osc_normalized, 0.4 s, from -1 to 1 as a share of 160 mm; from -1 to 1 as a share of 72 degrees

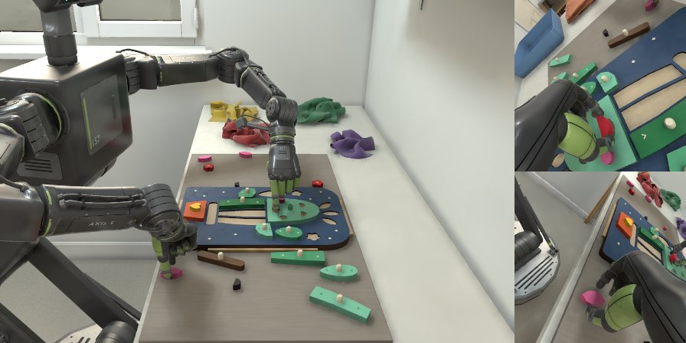R 316 -197 839, 0 0 -100, -15 99 0, 17, tips 15 25 124, 16 69 125, 6 44 73, -10 40 65, -21 39 59. L 486 79 862, -1 0 -100, -22 98 0, 19, tips 15 -24 124, 15 -70 125, 6 -45 63, -10 -42 56, -22 -42 51. Base. Camera 646 -957 1433, -18 89 -43, 98 20 1

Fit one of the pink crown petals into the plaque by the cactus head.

[0.000, 0.001, -0.049, 0.000, 0.000, 0.000, 0.73, -0.003, 0.014, -0.003, -0.001, -0.009, -0.002, 0.000, 0.000, 0.000, 0.000, 0.000, 0.000, 0.000, 0.000, 0.000, 0.001, 0.001, -0.048, 0.000, 0.000, 0.000, 0.93, 0.000, 0.000, 0.000, 0.000, 0.000, 0.000, 0.000, 0.000, 0.000, 0.000, 0.000, 0.000, 0.000, 0.000, 0.000, 0.000, 0.000, 0.000]
